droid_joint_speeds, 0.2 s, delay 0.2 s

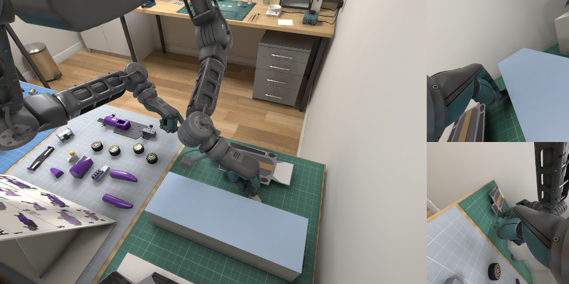R joints -25 14 -74 102 -73 -92 70, 118 -25 909, 18 -42 -89, 98 5 18, 0, tips 33 78 95, 29 110 121, 6 40 64, -10 38 58. L joints 25 2 -83 79 -31 -72 94, 423 -136 918, 31 -9 -95, -95 -1 -31, 0, tips 15 -46 123, 16 -59 124, 6 -44 66, -10 -42 59. Torso joints 730. Base. Camera 468 -461 1470, -27 62 -74, 92 38 -2

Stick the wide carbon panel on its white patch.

[0.00, 0.00, 0.00, 0.00, 0.00, 0.00, 0.00, 1.00, 0.000, 0.000, 0.000, 0.000, 0.000, 0.000, 0.000, 0.000, 0.000, 0.000, 0.000, 0.000, 0.00, 0.15, 0.05, 0.27, 0.04, -0.08, -0.11, 1.00, 0.000, 0.000, 0.000, 0.000, 0.000, 0.000, 0.000, 0.000, 0.000, 0.000, 0.000, 0.000, 0.000, 0.000, 0.000, 0.00]
